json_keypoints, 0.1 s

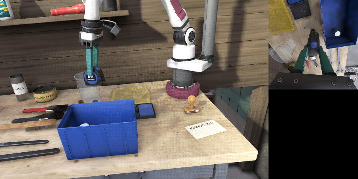R 446 -123 233, 5 -18 -98, 90 44 -4, 32. Camera 811 430 426, -66 -64 -40, -67 74 -8
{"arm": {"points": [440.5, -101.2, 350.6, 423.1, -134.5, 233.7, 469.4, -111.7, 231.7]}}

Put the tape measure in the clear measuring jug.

{"arm": {"points": [423.9, -151.8, 348.4, 413.3, -178.5, 231.4, 432.3, -172.4, 230.0]}}
